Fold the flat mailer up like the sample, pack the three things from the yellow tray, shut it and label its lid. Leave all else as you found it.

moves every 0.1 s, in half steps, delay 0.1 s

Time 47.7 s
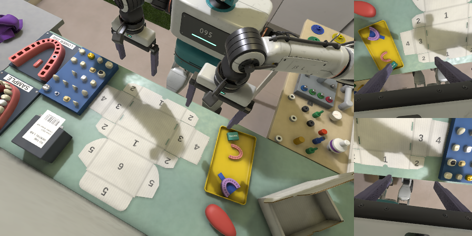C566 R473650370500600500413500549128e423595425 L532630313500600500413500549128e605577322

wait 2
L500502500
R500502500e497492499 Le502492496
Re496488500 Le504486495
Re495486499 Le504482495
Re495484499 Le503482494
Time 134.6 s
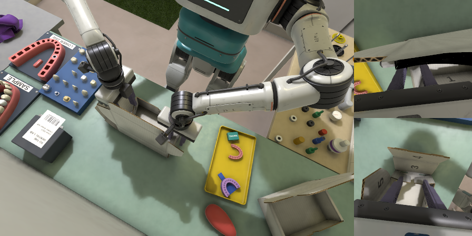C566 R466664328511599494546500589059e427581398 L511672305504600497415505552046e577575308

L505494497494534490509
L503500494492534491500
L501500490492534491510
L502498487492536491500
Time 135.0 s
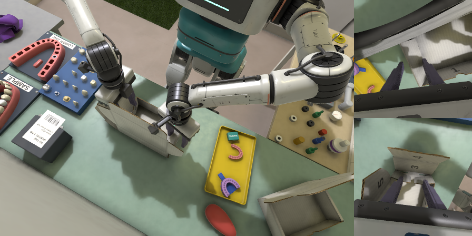C566 R466664328511599494546500589059e427581398 L512670305508599490431513571065e575573309

L499498487491536492508
L496498486489536493500e486486508
L495498487489536493500
L493496488486536492500
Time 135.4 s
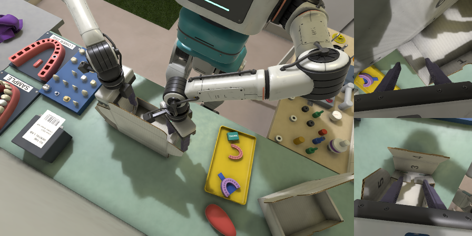C566 R466664328511599494546500589059e427581398 L511669302510598480453522586074e572571310

L491494489484534493500
L492494493483532494500
L492496498480530493500
L491496501475528493500
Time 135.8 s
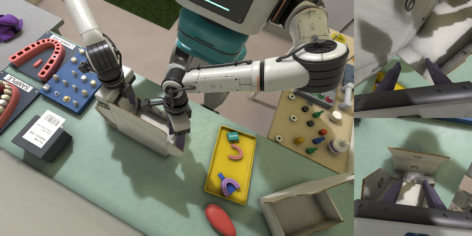C566 R466664328511599494546500589059e427581398 L509667301508594466477535591074e569568313

L492496502474526494500e471478522
L490496503479530496500e479478519
L490498503485534497500
R498526501501500502500 L490500503490536499500
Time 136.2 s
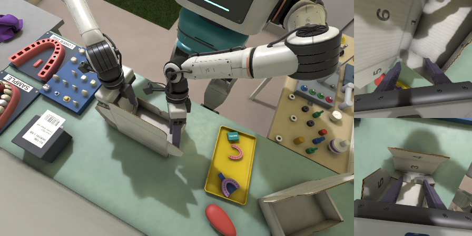C566 R466664328511599494546500589059e427581398 L508665302501586449498551586074e565564316

L489502504497536499500
L492504502503538498500
L496504500503536498500
L499504498502522499500
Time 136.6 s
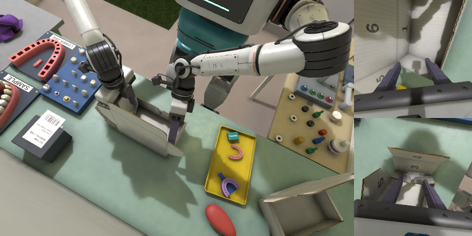C566 R466664328511599494546500589059e427581398 L506665303486585449522552582074e571562314

hold
L498502497502500499500
hold
hold
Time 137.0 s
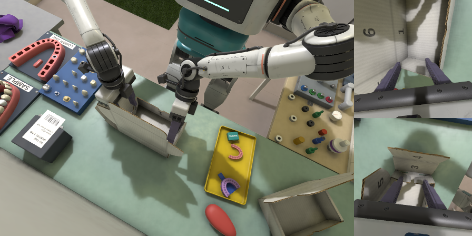C566 R466664328511599494546500589059e427581398 L505665303483585451527552581074e572562314

L503506498
L505508497
hold
L505508497
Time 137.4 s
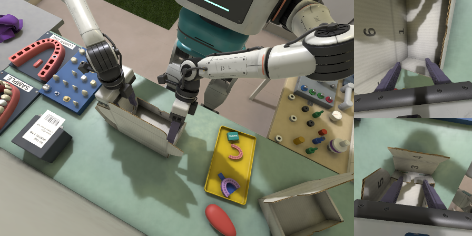C566 R466664328511599494546500589059e427581398 L506666303483585451527552581074e572562314

hold
hold
L504502495
L504500495
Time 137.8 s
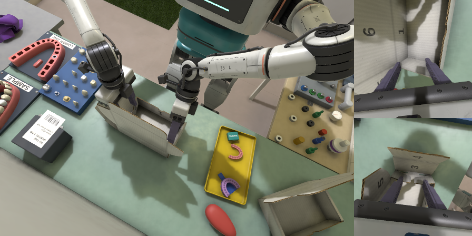C566 R466664328511599494546500589059e427581398 L506666303483585451527552581074e572562314

L504500495
L502500496
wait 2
L504500495
L508500493
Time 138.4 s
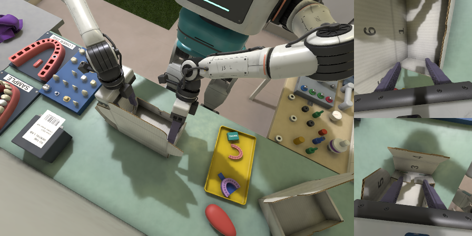C566 R466664328511599494546500589059e427581398 L506665304483586451527552581074e573562314

hold
hold
hold
L505502493
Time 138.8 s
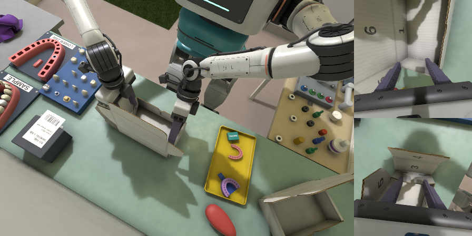C566 R466664328511599494546500589059e427581398 L506665303483586451527552581074e574562313

L508502491
Le507504496
hold
hold
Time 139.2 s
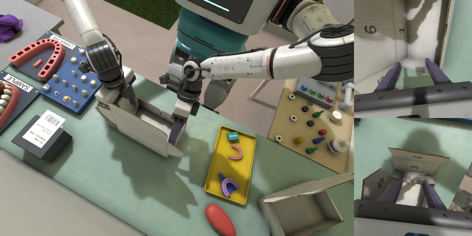C566 R466664328511599494547500588059e427581398 L507665303482586452527552581074e575563313

hold
hold
hold
R498530504 L506500494
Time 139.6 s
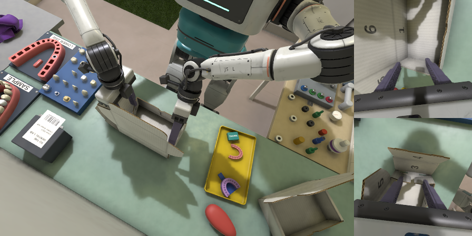C566 R466664328511599494547500588059e427581398 L507665303482586451527552581074e575563313

R498534504
L508498493
hold
hold
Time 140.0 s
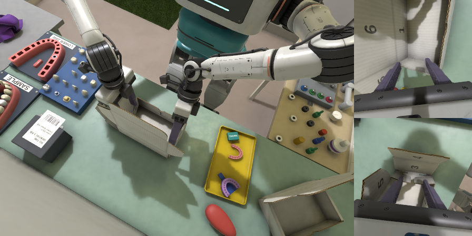C566 R466664328511599494546500589059e427581398 L507665303482586451527552581074e575562313

L508500493
hold
hold
hold
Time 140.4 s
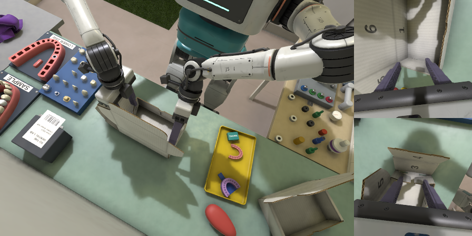C566 R466664328512599494546500589059e427581398 L507665303482586451526552581074e575562313

L508500491
hold
R496534505
hold
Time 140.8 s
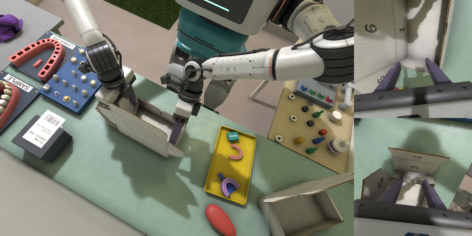C566 R466664328512599494547500589059e427581398 L507665303482586452526552581074e576562312

hold
L508506493
L508512493
L506516494
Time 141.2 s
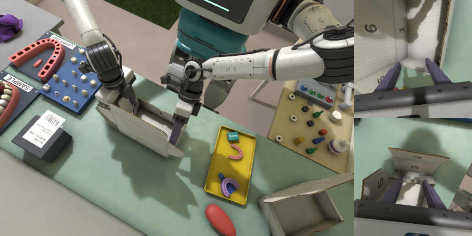C566 R466664328512599493547500589059e427581398 L507665303482586451526552581074e575563312

L506520494
hold
L508514493
hold
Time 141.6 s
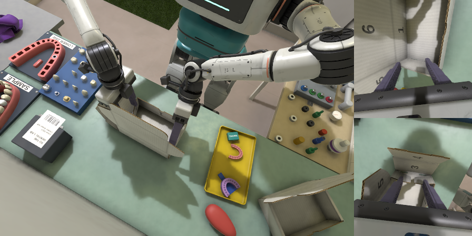C566 R466664328512599493547500589059e427581398 L507666303482585451527553581074e575563312

hold
L508520493
L506524494e501524490
L506530494e504534486
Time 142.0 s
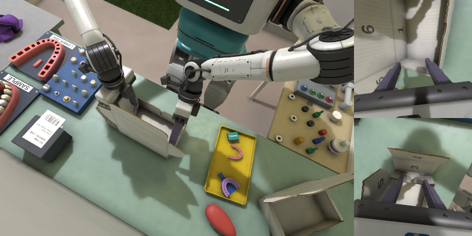C566 R466664328512599493547500588059e427581398 L507666303482585450527553580074e575565312

L506534494e504534486
L506534494
hold
hold
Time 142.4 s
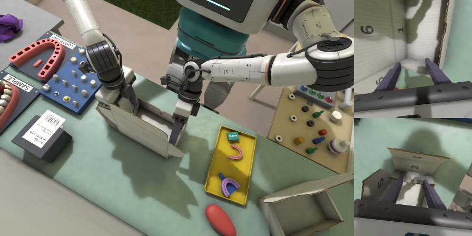C566 R466664328512599493547501588058e427581398 L507666302482584449527554580074e575567311

L506524494
L506516494
L504512495
L505508497
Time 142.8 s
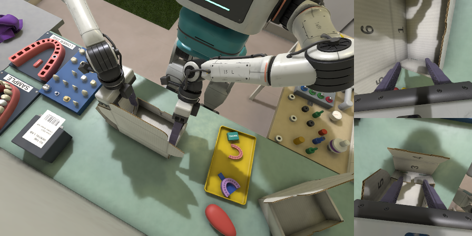C566 R466664328512599493547500588058e427581398 L507666302482584449527554580074e575567311

hold
hold
L502508496
L501508497
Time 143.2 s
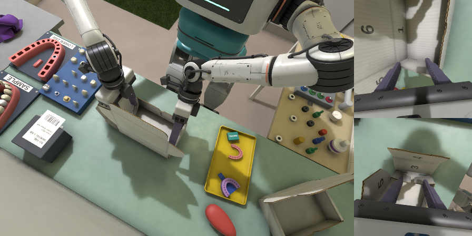C566 R466664328512599493547500588058e427581398 L507666302482585450527553580074e576567310

hold
hold
L499508498
L497506499
hold
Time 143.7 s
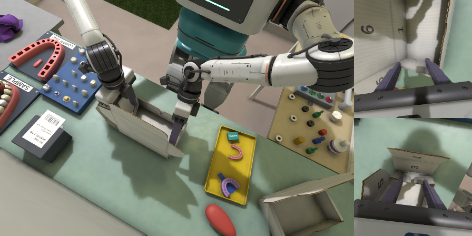C566 R466664328512599494547500588058e427581398 L507666302483585450527553581074e575567311

hold
L497516499
L497524499
L497534499
L497542499
